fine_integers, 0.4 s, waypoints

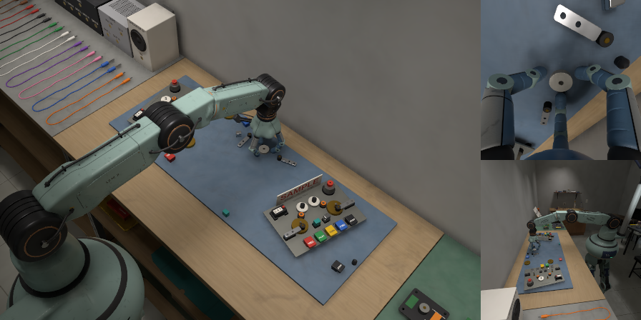R -69 -712 874, 1 -1 -100, 2 -100 1, 44, tips 0 -30 146, 26 15 146, -26 15 146. Base. Camera -726 116 2085, 43 -47 -77, -72 -69 2
-6911,-71245,87372,31322,243,81,4415,0,-3009,14635,2600,1504,14627,-2624,1474,14641,0,0,0

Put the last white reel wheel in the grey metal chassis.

-6911,-71249,87363,31321,242,84,3186,0,-2325,14634,1995,1195,14628,-2008,1175,14646,-14,-1,0
